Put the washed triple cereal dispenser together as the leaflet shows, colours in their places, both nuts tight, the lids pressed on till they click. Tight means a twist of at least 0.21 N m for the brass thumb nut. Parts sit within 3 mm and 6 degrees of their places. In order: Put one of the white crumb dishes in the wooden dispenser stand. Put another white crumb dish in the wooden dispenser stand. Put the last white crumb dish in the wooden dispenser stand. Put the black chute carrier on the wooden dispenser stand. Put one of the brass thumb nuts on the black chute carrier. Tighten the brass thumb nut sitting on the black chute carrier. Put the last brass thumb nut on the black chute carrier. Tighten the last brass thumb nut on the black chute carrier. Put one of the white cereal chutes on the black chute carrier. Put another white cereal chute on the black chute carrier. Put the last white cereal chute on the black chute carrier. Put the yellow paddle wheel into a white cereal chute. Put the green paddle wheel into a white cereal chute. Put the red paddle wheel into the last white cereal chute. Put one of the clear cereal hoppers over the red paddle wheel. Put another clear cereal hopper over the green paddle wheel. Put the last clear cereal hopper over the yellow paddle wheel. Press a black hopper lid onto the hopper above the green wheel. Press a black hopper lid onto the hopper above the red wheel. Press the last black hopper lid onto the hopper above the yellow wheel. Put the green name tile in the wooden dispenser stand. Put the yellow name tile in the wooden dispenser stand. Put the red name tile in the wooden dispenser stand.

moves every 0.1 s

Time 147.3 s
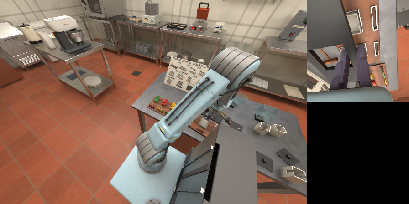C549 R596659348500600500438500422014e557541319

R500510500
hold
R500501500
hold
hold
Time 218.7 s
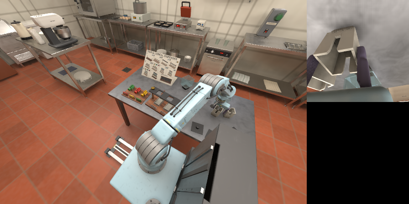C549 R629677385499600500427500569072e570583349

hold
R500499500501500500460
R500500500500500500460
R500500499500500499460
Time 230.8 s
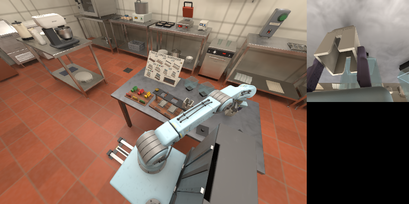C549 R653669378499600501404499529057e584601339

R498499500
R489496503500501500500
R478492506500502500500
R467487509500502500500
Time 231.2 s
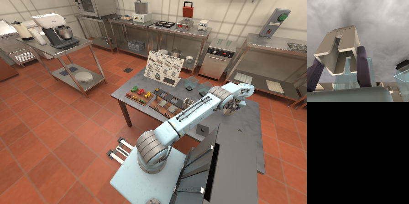C549 R648668379499600501405499531057e581592340

R459485510500503500500
R453483511500504500500
R451483511500504500500
R452482512499503500500
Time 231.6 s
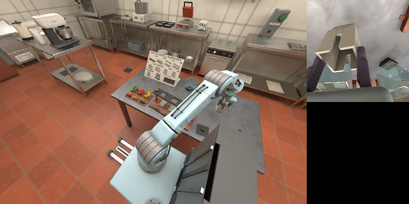C549 R629661383500600501407499536057e569571343

R451482512499503500500
R451483512500504500500
R452483512500504500500
R452483512499504501500
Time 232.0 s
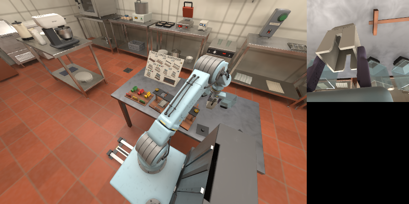C549 R608653389500600501409500541057e554557346

R452483512500503501500
R451482512500503500500
R452482512500504500500
R451483513499504500500
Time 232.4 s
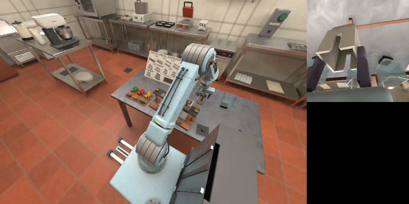C549 R586646393500600501411499546057e539546347

R452483513499503500500
R451483513500503500500
R451483512500504500500
R450485512500504501500
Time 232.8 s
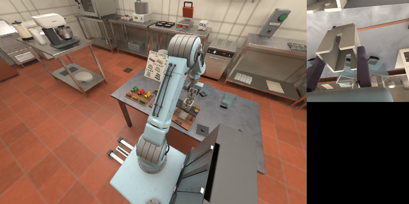C549 R565639399500600500414500551057e525539346

R451489513500504501500
R451493513500504500500
R449497513500503500500
R448499512500503500500
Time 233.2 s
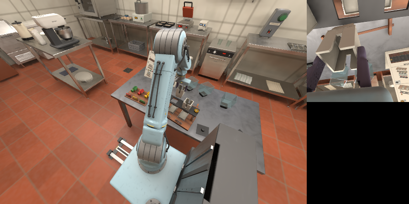C549 R543635404500600500417500556057e512536346

R450501512500504500500
R451504513499504500500e479501504
R453506512499503500500e480503506
R463507510500503501500
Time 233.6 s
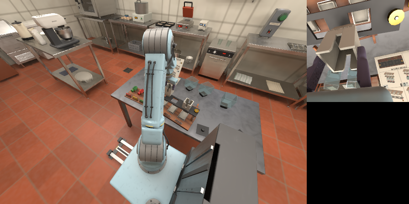C549 R522637409500600499420500560057e502536347

R473506506
R487504503500501500500
R496501501
hold
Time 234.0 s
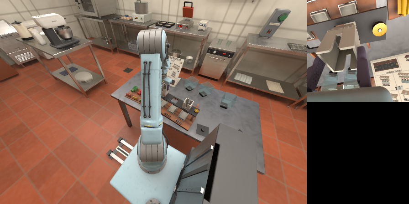C549 R514639411500600500422500562057e498537349

hold
hold
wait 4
R500500499502500499500
R500501499503500498500
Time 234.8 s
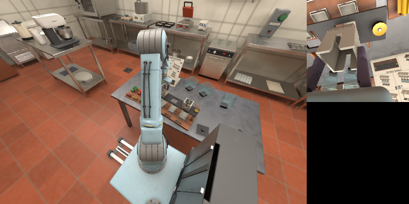C549 R515639411500600501422500562057e498536348

R499503499502500498500
R500507500
R500510500
R500512500
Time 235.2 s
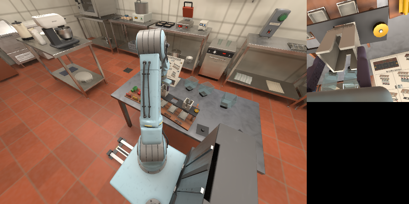C549 R515641410502600502422500562057e497537349

R500513500
R500513500
hold
R500502500
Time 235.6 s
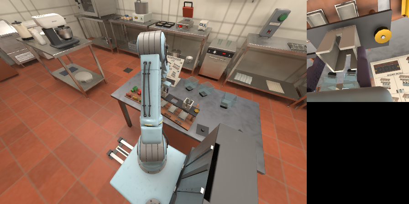C549 R514646410502600503422500562057e498539352

hold
hold
R500500499500500500515
R500500499500500500511
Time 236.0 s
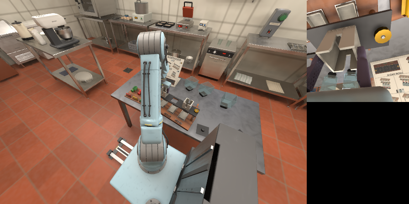C549 R514646410502600503422500562066e498539352

hold
R501501500
R501500500
R500494501
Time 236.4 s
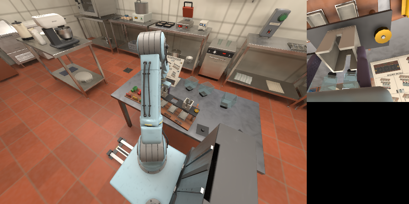C549 R515646410502600503422500562068e498539352

R499487501
R499481500
R502478498500501500504
R511485492500504500500
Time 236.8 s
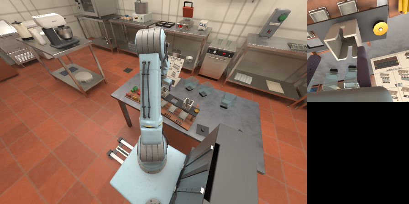C549 R515638410502600503423500563072e497536348

R520494485500507500500
R530499476500510500500
R538500470500512500500
R542500467500513501500
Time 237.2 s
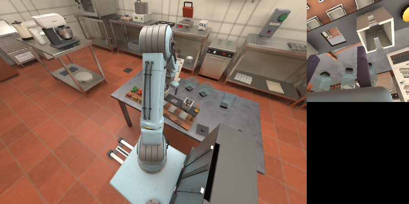C549 R529637399502600502434500575072e502532343

R543501467499514501500
R542501466499514500500
R543500465500514500500
R543500466500514500500
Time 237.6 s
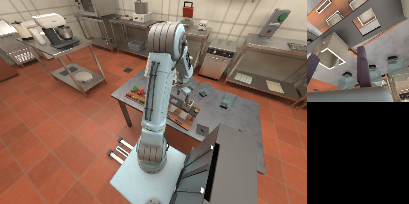C549 R548637384502600502451499587072e509530338

R543501466499514500500
R543501466499514500500
R542501466500514500500
R543503467500514500500
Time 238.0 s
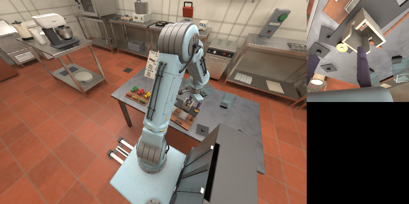C549 R567638370502600501470500595072e518530334

R543507467500514500500
R542512467500514500500e529508498
R541515467500513500500e532510498
R541517468499513500500
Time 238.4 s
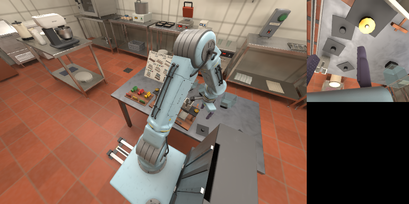C549 R585643356502600501490500600072e530533333

R540517468499513500500
R541517468500513500500
R540517468500513500500
R540517468500513500500
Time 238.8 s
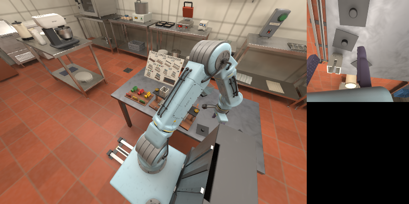C549 R603651342501600500510500600072e545540333

R540517468500514500500
R542517467500514500500
R541518468500513500500
R540517468500513500500
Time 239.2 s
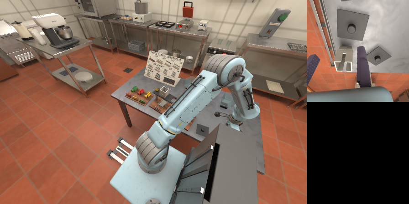C549 R621659328500600500530500595072e560550331

R540517468500513500500
R540517469500513500500
R538516471500513500500
R530513476500510500500
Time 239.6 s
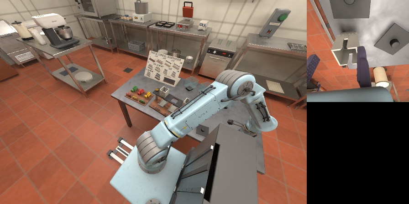C549 R637666315500600500548501588072e573562326

R520509483500506500500
R510504492500503499500
hold
hold
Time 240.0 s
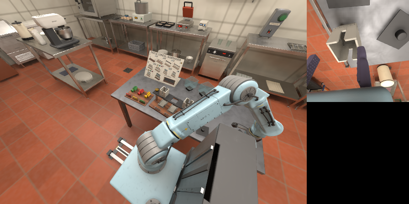C549 R641667312500600500551500586072e578566323

hold
hold
R504507499501501500500
R508514498
R506518498
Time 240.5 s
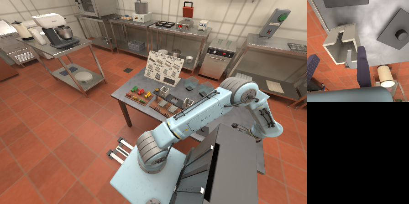C549 R643670312500600500552500585072e580569323

R502517499
R499514499
R499511498
hold
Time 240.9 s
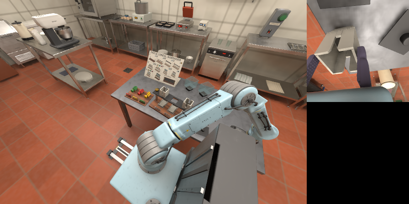C549 R643677311500600500552500585072e582573323

hold
hold
R500500500500500501460
R500500500500500501460
